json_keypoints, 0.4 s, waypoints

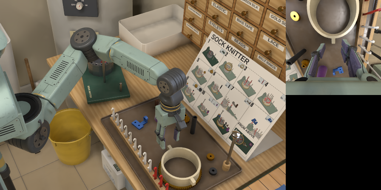R 654 -166 84, -1 -7 -100, -100 4 0, 48. Base. Camera 195 -811 1016, 35 64 -68, 88 -47 2
{"arm": {"points": [654.6, -158.5, 204.0, 687.7, -167.8, 84.2, 620.0, -165.0, 84.4]}, "base": [0.0, 0.0, 0.000]}

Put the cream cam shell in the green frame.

{"arm": {"points": [654.7, -158.1, 155.2, 687.9, -167.8, 35.4, 620.2, -164.9, 35.5]}}
